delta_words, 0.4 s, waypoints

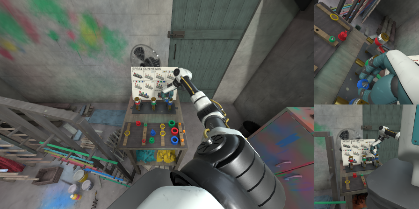R 73 556 600, 0 100 0, -100 0 1, 14, tips 14 32 124, 24 61 125, 7 62 126, -10 43 56, -22 42 50. Base. Head -40 45. Camera 1538, 0 71 70, 100 0 0

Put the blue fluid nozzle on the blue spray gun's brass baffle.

R right 31 up 5 away 32 tipaway 0 close 14t502517495i499493498m499490496r500500500l500500500 B500500500
